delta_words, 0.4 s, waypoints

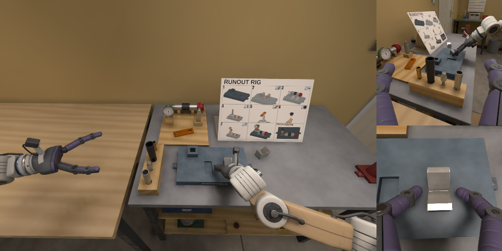R 165 565 350, 5 74 67, 100 0 -7, 48, tips 0 -33 146, 0 32 147. L -283 393 299, 94 7 34, 35 -5 -94, 126, tips 0 75 146, 0 -74 147. Base. Head 1 44. Camera 1430, 0 69 72, 100 0 0

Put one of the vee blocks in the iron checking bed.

R left 1 up 12 near 8 tipaway 0 open 6t500496501i500501500 L right 0 tipaway 0 B500500500
